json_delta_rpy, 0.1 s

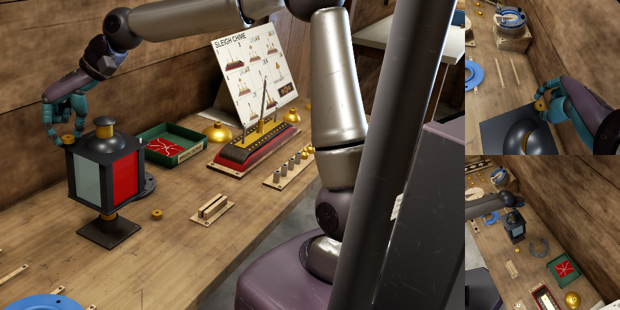R 545 266 235, -1 0 -100, 49 87 0, 7, tips 1 31 124, 31 61 125, 7 45 70, -10 42 61, -21 40 56. Camera -295 596 665, 65 -60 -46, -64 -76 8

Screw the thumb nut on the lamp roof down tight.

{"arm": {"grip": 0.00, "thumb": {"thumb_x": 3.5, "thumb_y": 4.6, "thumb_z": -1.1}, "index": {"index_x": -3.2, "index_y": -4.5, "index_z": -1.3}}}
